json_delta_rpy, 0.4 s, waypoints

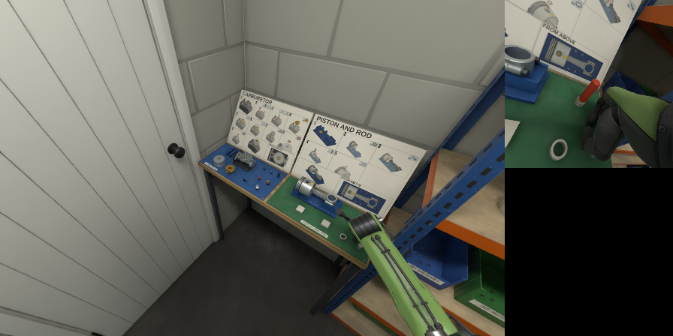R 427 -458 5, 1 0 -100, 38 -93 1, 3, tips 18 33 106, 18 59 108, 6 44 64, -10 42 58. Base. Camera 132 -13 703, 71 -11 -69, -15 -99 0

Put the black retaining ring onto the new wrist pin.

{"arm": {"position": {"x": 1.7, "y": 0.5, "z": 55.6}, "rotation": {"roll": 0.6, "pitch": 0.0, "yaw": 0.1}, "grip": 0.01, "thumb": {"thumb_x": 0.0, "thumb_y": 2.0, "thumb_z": -1.1}, "index": {"index_x": 0.0, "index_y": -3.0, "index_z": -2.0}, "middle": {"middle_x": 0.0, "middle_y": 0.0, "middle_z": 3.2}, "ring": {"ring_x": 0.0, "ring_y": 0.0, "ring_z": 2.0}}}
